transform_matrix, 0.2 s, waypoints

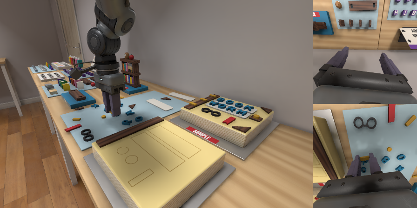R 197 -332 69, 0 0 -100, -28 96 0, 27. L 429 405 267, 0 0 -100, 0 100 0, 94. Base. Camera 89 -811 287, 45 80 -39, 87 -50 -1
right matrix: -0.959 -0.283 0.002 0.197 -0.283 0.959 0.004 -0.332 -0.003 0.003 -1.000 0.069; gripper: 0.027
left matrix: -1.000 0.000 0.000 0.429 0.000 1.000 -0.001 0.405 0.000 -0.001 -1.000 0.267; gripper: 0.094
base: 0.000 0.000 0.000

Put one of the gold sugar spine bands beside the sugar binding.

right matrix: -0.969 -0.249 -0.001 0.226 -0.249 0.969 0.000 -0.367 0.001 0.001 -1.000 0.080; gripper: 0.024
left matrix: -1.000 0.000 0.000 0.430 0.000 1.000 0.000 0.405 0.000 0.000 -1.000 0.267
